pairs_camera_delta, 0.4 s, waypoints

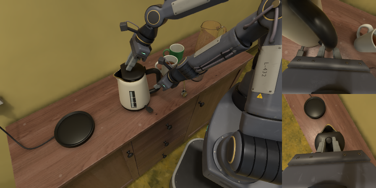R -51 -119 693, -47 63 62, -19 -75 63, 22. L 85 -47 824, -43 23 87, 60 -65 47, 24. Camera 1498, -5 -63 -77

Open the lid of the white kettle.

R: position x=+9 y=-14 z=-9 rotation rx=-0.2 ry=+0.1 rz=+0.4 grip=-22 | L: position x=+2 y=+1 z=+1 rotation rx=-0.4 ry=-0.8 rz=+0.6 grip=-24
